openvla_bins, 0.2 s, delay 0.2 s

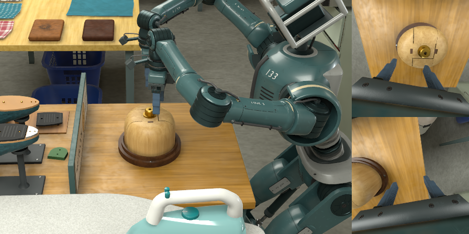R -95 -133 2005, -3 86 50, -8 -51 86, 69. L -52 -40 1749, -4 86 51, 13 -50 85, 70. Base. Camera 1039, 3 -86 -51

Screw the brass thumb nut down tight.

128 128 128 128 128 128 159 141 136 108 128 128 128 163 128 128 128
